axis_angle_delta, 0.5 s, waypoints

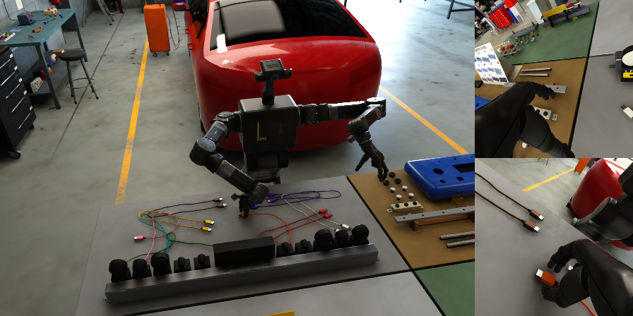R 379 -196 25, 0 -14 -99, -100 -8 1, 30, tips 15 24 124, 23 69 125, 6 68 125, -10 40 66, -21 39 60. L 441 370 215, 8 -11 -99, -77 -64 0, 96, tips 15 12 123, 24 -105 124, 6 -106 125, -10 -40 66, -21 -39 60. Base. Camera 1669 -391 1191, -83 11 -55, 15 99 -3

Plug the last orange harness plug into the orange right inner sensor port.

right position: 0.0 0.0 -0.8; rotation: 0.11 -0.15 -0.98 0.8; gripper: 1.4; thumb: -0.1 0.8 0.0; index: 0.0 -0.9 0.0; middle: 0.0 -1.0 0.0; ring: 0.0 0.0 0.0; little: 0.0 0.0 0.0
left position: 0.0 0.0 0.0; rotation: -0.84 -0.09 -0.54 0.3; thumb: 0.0 0.0 0.0; index: 0.0 0.0 0.0; ring: 0.0 0.0 0.0; little: 0.0 0.0 0.0
base: 0.0 0.0 0.0
